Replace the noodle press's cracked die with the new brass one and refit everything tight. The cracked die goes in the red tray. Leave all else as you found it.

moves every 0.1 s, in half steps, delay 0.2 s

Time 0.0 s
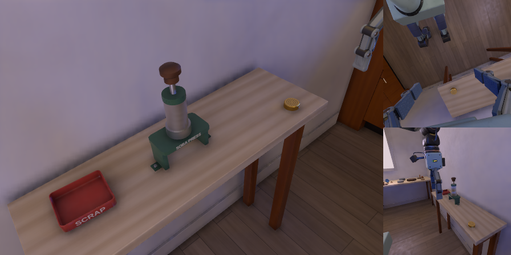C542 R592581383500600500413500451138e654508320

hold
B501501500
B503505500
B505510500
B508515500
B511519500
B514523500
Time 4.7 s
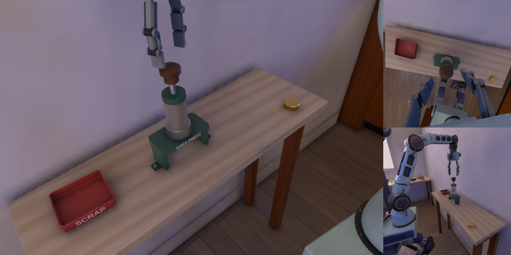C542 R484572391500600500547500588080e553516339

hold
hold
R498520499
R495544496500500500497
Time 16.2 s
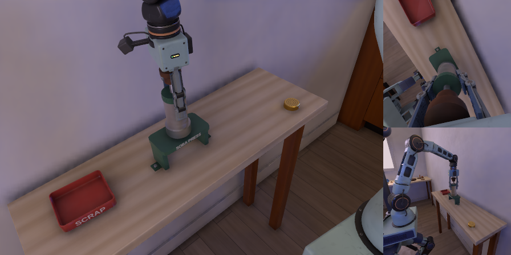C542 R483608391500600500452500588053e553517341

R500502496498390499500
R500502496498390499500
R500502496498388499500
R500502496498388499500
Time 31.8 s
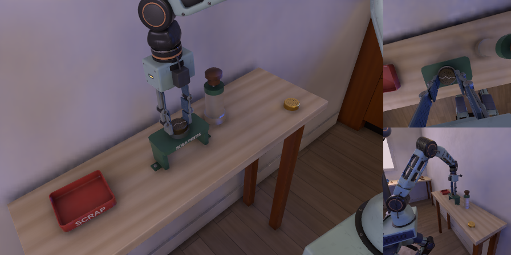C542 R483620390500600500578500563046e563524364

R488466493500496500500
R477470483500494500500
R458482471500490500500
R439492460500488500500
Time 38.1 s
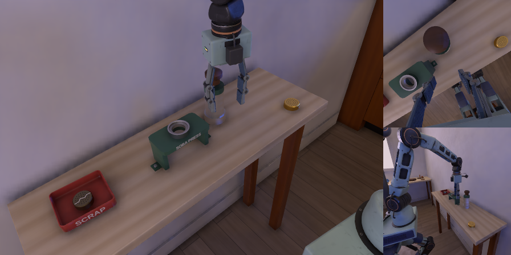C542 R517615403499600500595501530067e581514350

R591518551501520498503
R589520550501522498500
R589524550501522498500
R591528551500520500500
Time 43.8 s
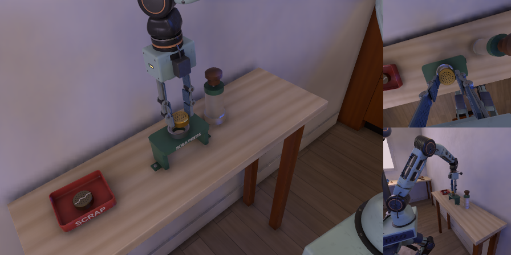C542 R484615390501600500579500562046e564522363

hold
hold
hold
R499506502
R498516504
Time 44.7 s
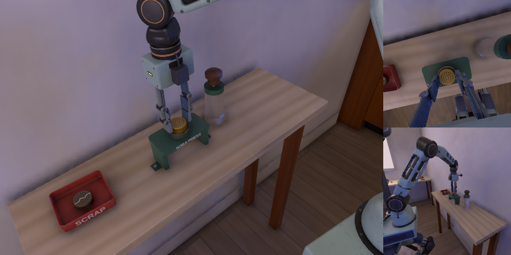C542 R483620391500600500578500562046e563524364

hold
R501500498500500500517
hold
hold
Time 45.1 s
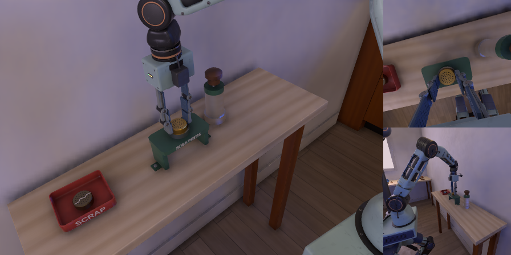C542 R483620391500600500578500562046e563524365

hold
R500490500
R501468503500502500500
R508446512500506500504
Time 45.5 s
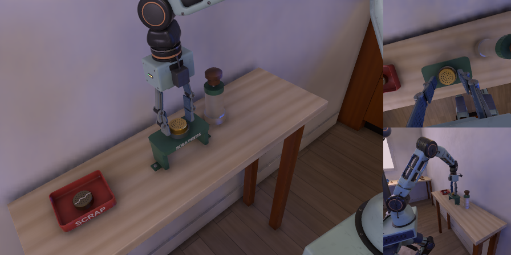C542 R483620390500600500578500562063e563524365

R519430526500512500500
R532426542500516500507
R542426553500518500500
R550438565500520500504
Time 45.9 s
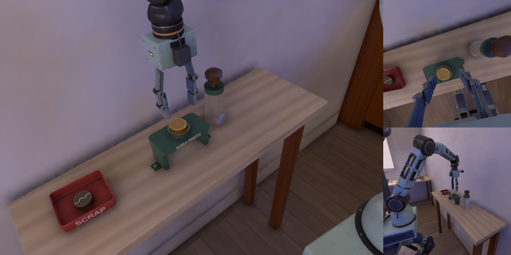C542 R486607394500600500582500557069e565522362

R556458572500518500500
R558482578501518498503
R559504580501518498500
R553514573500516500500
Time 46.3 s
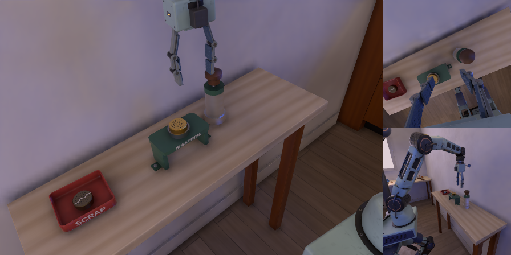C542 R497596409499600500589501545077e571520361

R541518555500512500500
R522512529501508498500
R508506512
R501502503500500500503
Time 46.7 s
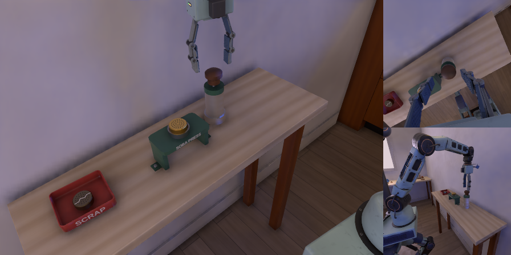C542 R508598423500600499594500535078e574522366

R500500500500500500503
hold
hold
hold
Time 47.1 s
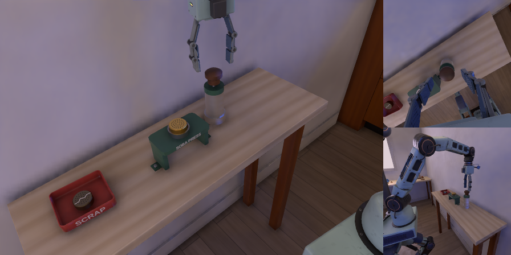C542 R508599424500600499594500534081e574523367

R499524497
R497550497500500500493
R498572499
R500586500500500500491
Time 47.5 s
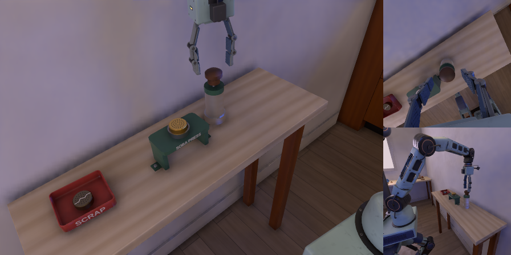C542 R508602423500600500594500534081e574523367

R500586500
R501580498
R500560500
R500540500
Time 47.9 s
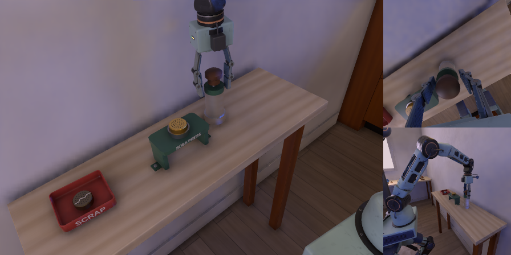C542 R508621424501600499594500534070e574526371

R500518500
R500504500
hold
R500500500502500501460
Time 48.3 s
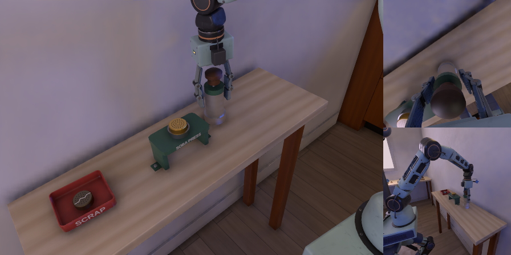C542 R508628423500600500594500534070e573528373

R500500500502500501460
R500500500500500500460
R500500500498500499460
R498500499500500500490
R500500500500500500490
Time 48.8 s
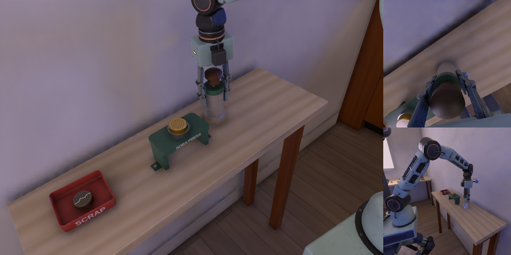C542 R508628423500600500594500534053e573527373

R500500500500500500490
hold
hold
hold
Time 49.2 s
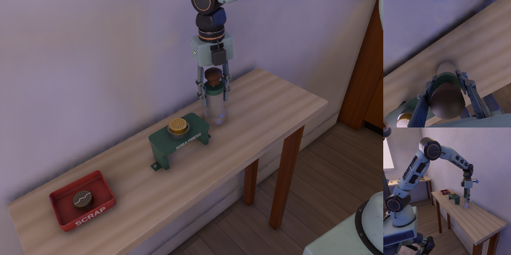C542 R508628423500600500594500534052e573527373

hold
R498482499500498500500
R497462497500496500500
R490440487500492500500
R482426477500488500500
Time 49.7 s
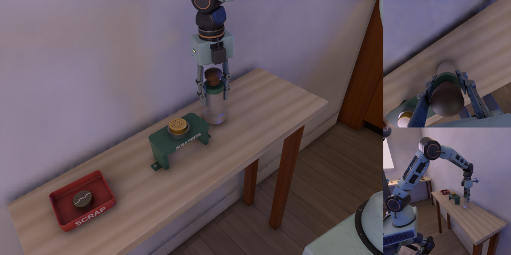C542 R508626423500600500594500535052e573527373

R474416465500486500500
R467414455500484500500
R462424446500484500500
R456434441500484500500
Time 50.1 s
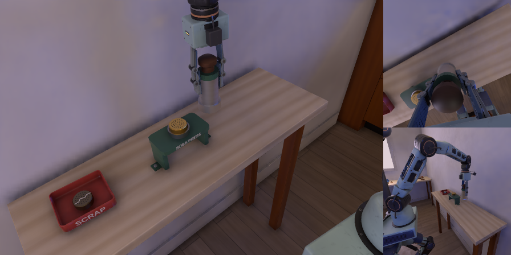C542 R503610417500600500590500544052e573523367

R452448435500484500500
R448462429500484500500
R448478429500486500500
R452490435500486500500
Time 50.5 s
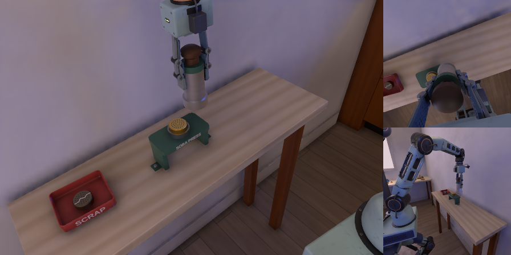C542 R493598404500600500584500554052e570520361

R464498452499490502500
R477500468499494502500
R489498484
hold
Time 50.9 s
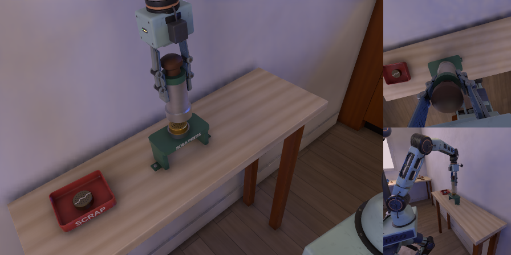C542 R484596391500600500579500562052e566520358

hold
hold
hold
R500510500
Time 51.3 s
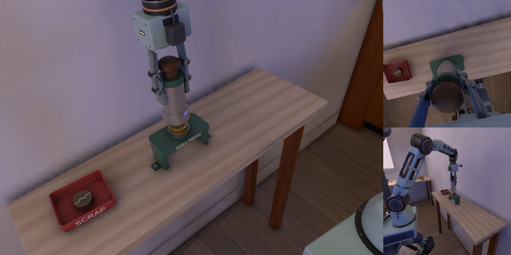C542 R483596390500600500578500562052e565520358

R499524502
R499532502
R500532500
R500526500
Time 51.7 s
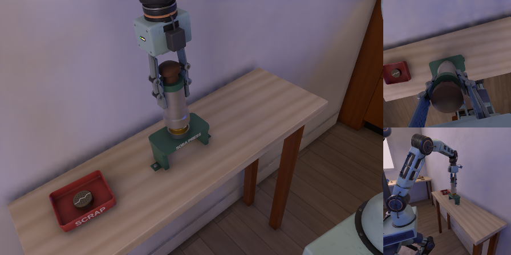C542 R483600390500600500578500562052e565520359

R502522501
R500516500
R502514501
R502514501
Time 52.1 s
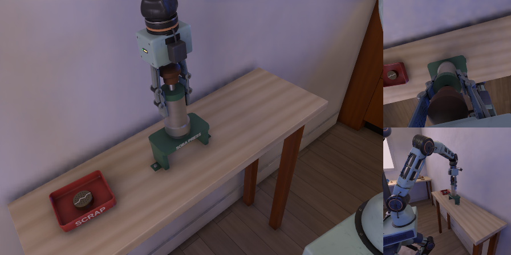C542 R483606390500600500578500562053e564521360

hold
R502514501
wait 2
R502508501
R504502502
R504496502
